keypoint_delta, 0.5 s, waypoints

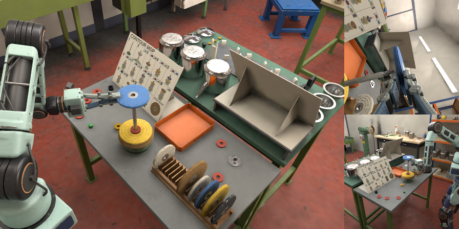R -193 748 814, 97 1 23, 0 -100 0, 11. Base. Camera 1046, 3 71 70, 100 -4 0

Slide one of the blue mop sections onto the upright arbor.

R500621500501489500500510500 B500500500
